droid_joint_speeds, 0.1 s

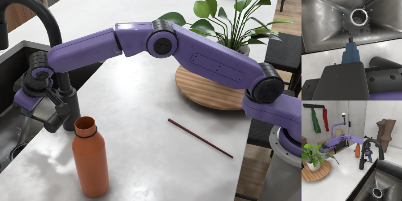R joints 8 -34 58 49 -25 51 36, 711 190 101, 50 -12 -86, 0 -99 14, 0. Camera 156 701 680, 28 -73 -63, -93 -36 0

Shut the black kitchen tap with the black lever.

[0.00, 0.00, 0.00, 0.00, 0.00, 0.00, 0.00, 1.00]
